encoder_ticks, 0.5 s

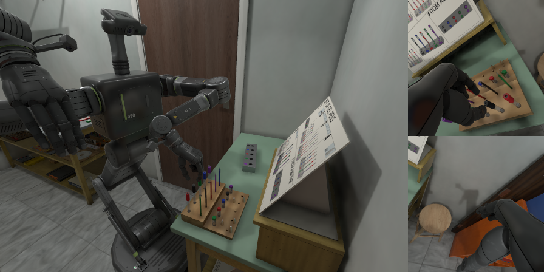R joints 108 79 -62 118 -90 98 -142, 370 -362 436, 0 0 -100, 100 0 0, 96, tips 15 -12 123, 21 106 124, 4 106 125, -13 107 122, -28 104 102. L joints 95 3 -106 107 55 -100 128, 412 -41 156, 6 3 -100, -93 -36 -7, 12, tips 15 -27 125, 15 -66 125, 6 -44 74, -10 -40 66, -22 -39 60. Torso joints 297. Base. Camera 797 -464 589, -56 72 -42, 79 61 -2
3281,2951,1341,3390,1027,3168,428,96,15,-12,123,21,106,124,4,106,125,-13,107,122,-28,104,102,3126,2079,847,3267,2677,915,3499,12,15,-27,125,15,-66,125,6,-44,74,-10,-40,66,-22,-39,60,297,0,0,2048

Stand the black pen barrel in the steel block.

3283,2951,1343,3387,1028,3170,427,96,15,-12,123,21,106,124,4,106,125,-13,107,122,-28,104,102,3104,2071,809,3253,2649,940,3519,12,15,-27,124,15,-67,126,6,-44,74,-10,-40,66,-22,-39,60,296,0,0,2048
